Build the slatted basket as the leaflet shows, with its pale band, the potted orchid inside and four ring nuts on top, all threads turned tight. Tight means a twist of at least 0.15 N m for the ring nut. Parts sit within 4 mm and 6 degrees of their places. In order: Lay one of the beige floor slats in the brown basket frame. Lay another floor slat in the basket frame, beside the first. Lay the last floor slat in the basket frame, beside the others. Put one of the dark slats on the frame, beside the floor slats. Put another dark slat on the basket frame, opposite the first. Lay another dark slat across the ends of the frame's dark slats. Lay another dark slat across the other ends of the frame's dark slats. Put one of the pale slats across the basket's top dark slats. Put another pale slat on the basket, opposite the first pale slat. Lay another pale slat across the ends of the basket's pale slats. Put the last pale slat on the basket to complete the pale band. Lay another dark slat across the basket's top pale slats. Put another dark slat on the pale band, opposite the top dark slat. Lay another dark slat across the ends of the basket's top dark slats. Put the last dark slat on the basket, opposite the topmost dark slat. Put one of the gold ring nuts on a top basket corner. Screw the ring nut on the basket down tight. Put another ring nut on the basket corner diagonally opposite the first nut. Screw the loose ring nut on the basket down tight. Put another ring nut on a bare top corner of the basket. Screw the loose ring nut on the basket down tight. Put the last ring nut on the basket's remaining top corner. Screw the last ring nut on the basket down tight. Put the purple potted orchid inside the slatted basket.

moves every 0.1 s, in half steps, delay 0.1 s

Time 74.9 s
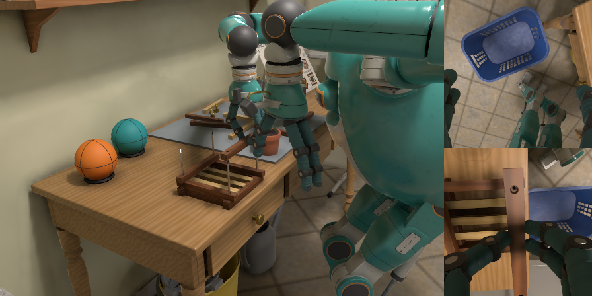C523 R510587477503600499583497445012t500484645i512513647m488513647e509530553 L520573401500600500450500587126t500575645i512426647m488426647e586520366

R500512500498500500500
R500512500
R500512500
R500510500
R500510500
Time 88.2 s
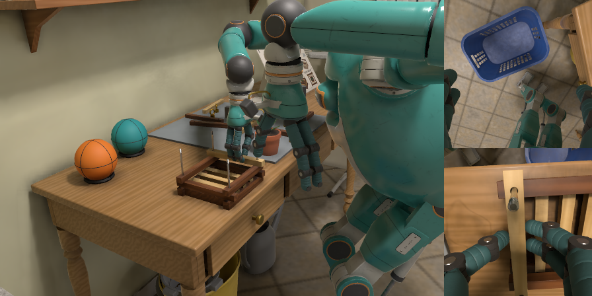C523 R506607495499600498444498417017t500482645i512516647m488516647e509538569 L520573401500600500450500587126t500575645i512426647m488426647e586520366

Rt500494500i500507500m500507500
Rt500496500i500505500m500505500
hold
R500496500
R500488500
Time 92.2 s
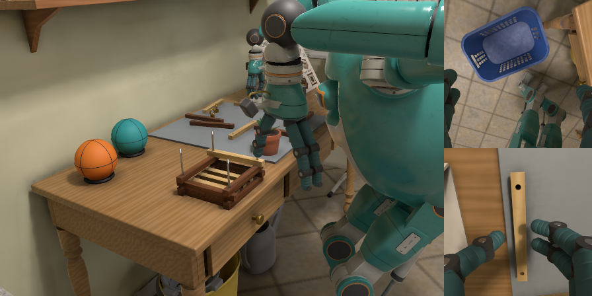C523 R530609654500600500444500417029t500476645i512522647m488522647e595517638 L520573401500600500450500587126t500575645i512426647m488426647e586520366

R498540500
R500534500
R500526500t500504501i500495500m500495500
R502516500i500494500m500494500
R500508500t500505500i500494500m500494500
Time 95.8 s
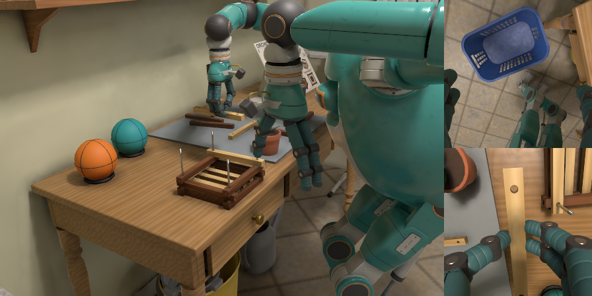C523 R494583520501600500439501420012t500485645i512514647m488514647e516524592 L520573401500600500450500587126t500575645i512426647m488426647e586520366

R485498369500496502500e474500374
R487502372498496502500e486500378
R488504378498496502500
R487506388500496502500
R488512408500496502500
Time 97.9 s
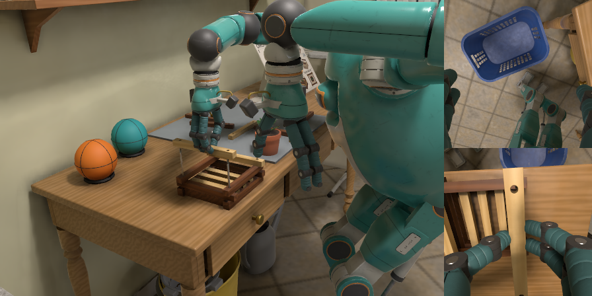C523 R486587465500600497444498417012t500485645i512514647m488514647e513529537 L520573401500600500450500587126t500575645i512426647m488426647e586520366

R500508498
R500510500
R500512500
R500512500
R500512500
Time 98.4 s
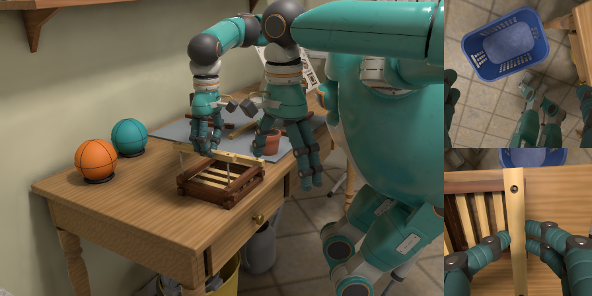C523 R486589465500600497444498417012t500485645i512514647m488514647e513531536 L520573401500600500450500587126t500575645i512426647m488426647e586520366

R500510500
R500510500t500523489i500481491m500480491
R500510500
hold
R500502500
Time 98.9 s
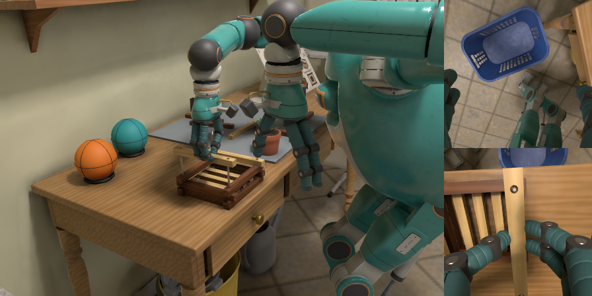C523 R486592465500600497444498417012t500485645i512513647m488514647e513532536 L520573401500600500450500587126t500575645i512426647m488426647e586520366

hold
hold
R500506500e502496502
R500514500
R500526500
R500540500
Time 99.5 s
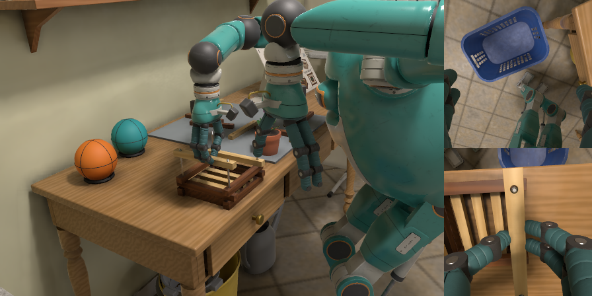C523 R486594465500600497444498417012t500485645i512513647m488514647e513532536 L520573401500600500450500587126t500575645i512426647m488426647e586520366

R500546500
R500548500
R500540500
R500528500t500517493i500485494m500485494
R498516500t500506498i500495498m500495498
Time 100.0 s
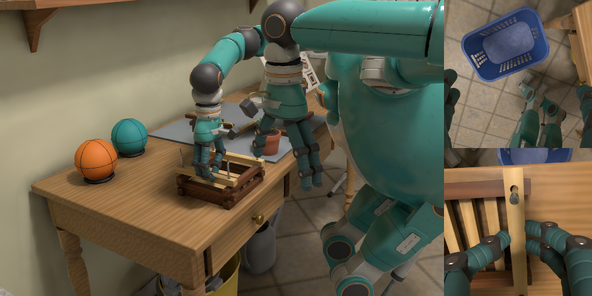C523 R486606465500600498444498417012t500485645i512513647m488514647e512539536 L520573401500600500450500587126t500575645i512426647m488426647e586520366

R500508500t500499500i500501500m500501500
Rt500498500i500502500m500502500
R500502500t500497500i500503500m500503500
Rt500496500i500504500m500504500
Rt500494500i500507500m500507500
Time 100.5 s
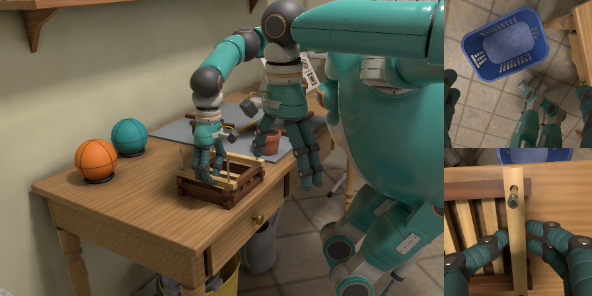C523 R486607465500600497444498417018t500481646i512517647m488517647e513541535 L520573401500600500450500587126t500575645i512426647m488426647e586520366

Rt500496500
hold
R500496500
R500488500
R500476504
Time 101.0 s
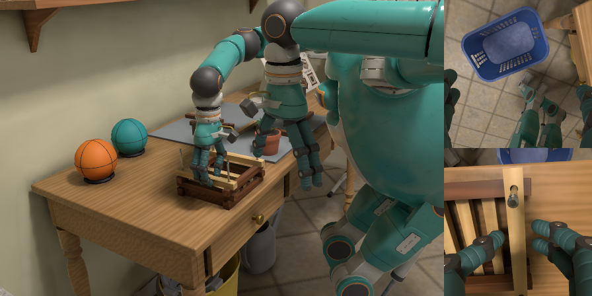C523 R486607465500600497444498417029t500476646i512523647m488523647e513541535 L520573401500600500450500587126t500575645i512426647m488426647e586520366

R502458514500506500500e494470517
R506444533500514500500e489458541
R511440562500524500500e486454573
R516442590500536498500e485458597
R520446609500544498500e492458618
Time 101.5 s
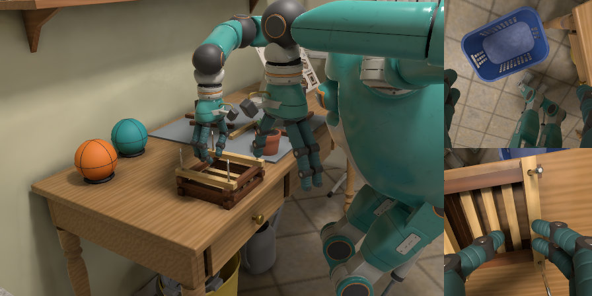C523 R487596472499600498436497423029t500476646i512523647m488523647e510532545 L520573401500600500450500587126t500575645i512426647m488426647e586520366

R522454619500548498500e502460625
R524462626500550498500
R524476628502552498500
R523492630502552498500
R525508630500552496500e540492621
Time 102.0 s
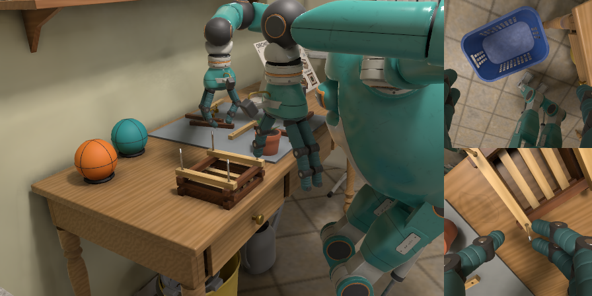C523 R494584507498600498407497463029t500476646i512523647m488523647e512523578 L520573401500600500450500587126t500575645i512426647m488426647e586520366

R525522630500550496500e549498616
R526530628502550496500e556504609
R526536626502550498500e564512606
R526538626502548498500e573510599
R526542624500548498500e580508592
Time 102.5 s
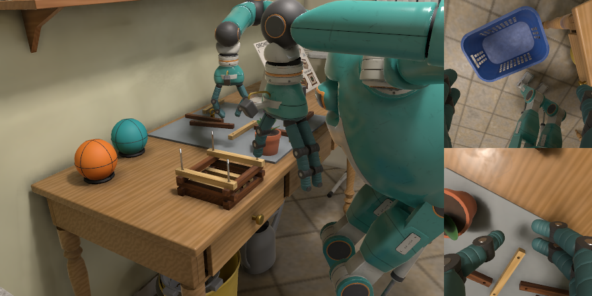C523 R501591542499600499400499509029t500476646i512523647m488523647e526523609 L520573401500600500450500587126t500575645i512426647m488426647e586520366

R524540622500548498500
R525542616502544498500
R522538603502540500500
R519538583500532498500
R511532560500524498500
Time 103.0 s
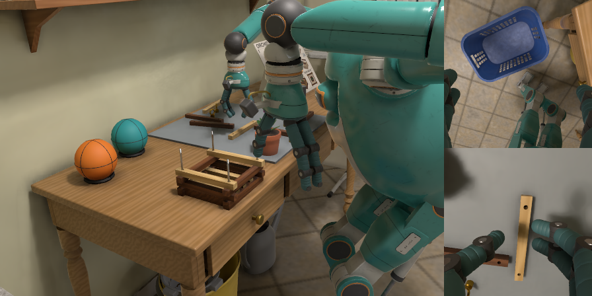C523 R507602573499600500413500548029t500476646i512523647m488523647e549525630 L520573401500600500450500587126t500575645i512426647m488426647e586520366

R506526535502514500500
R504518517
R502508504500502500500
hold
hold
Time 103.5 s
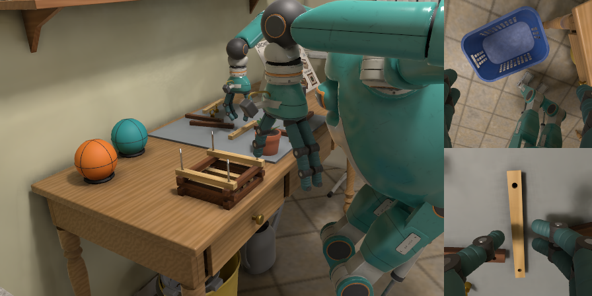C523 R509607579500600500417500556029t500476646i512523647m488523647e555527633 L520573401500600500450500587126t500575645i512426647m488426647e586520366

R502514498
R504528496
R504538496
R502542498e488512499
R500536500e488508497
